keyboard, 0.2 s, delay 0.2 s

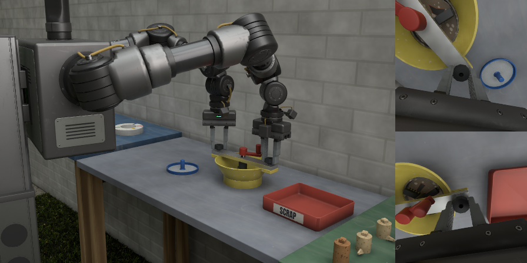R 224 403 1268, 0 100 0, 73 0 -68, 29. L 74 403 1422, 0 100 0, -100 0 9, 30. Base. Camera 508, 0 24 97, 100 0 0

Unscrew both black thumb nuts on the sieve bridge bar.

R> q25 x10 L> q25 x8
